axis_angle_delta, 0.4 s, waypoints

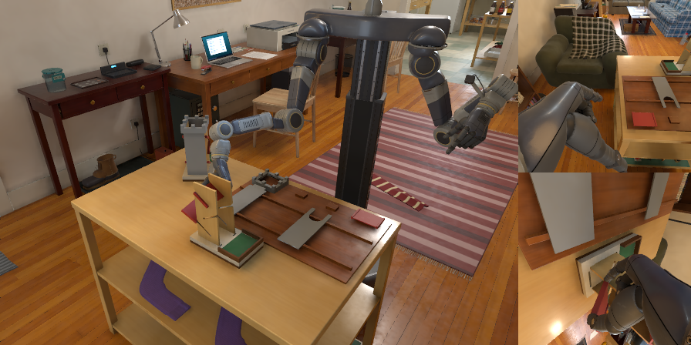R 675 -367 106, 70 -37 -60, 5 87 -49, 39, tips 16 10 124, 14 83 125, 6 45 63, -10 43 56, -22 42 51. L 341 335 302, 5 -57 -82, -100 -9 0, 71, tips 15 13 123, 15 -104 124, 7 -43 74, -10 -40 66, -21 -39 59. Base. Camera 1605 227 839, -79 -35 -50, -40 92 0

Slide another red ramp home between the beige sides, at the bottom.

right position: 0.0 2.1 -1.1; rotation: -0.13 -0.47 -0.87 6.7; gripper: 2.3; thumb: 0.0 2.3 -0.3; index: 0.3 -2.3 -0.3; middle: 0.0 -0.1 0.1; ring: 0.0 -0.1 0.0; little: 0.0 0.0 0.0
left position: 0.0 0.0 0.0; gripper: 7.1; thumb: 0.0 0.0 0.0; index: 0.0 -0.2 -0.1; middle: 0.0 0.0 0.0; ring: 0.0 0.0 0.0; little: 0.0 0.0 -0.1
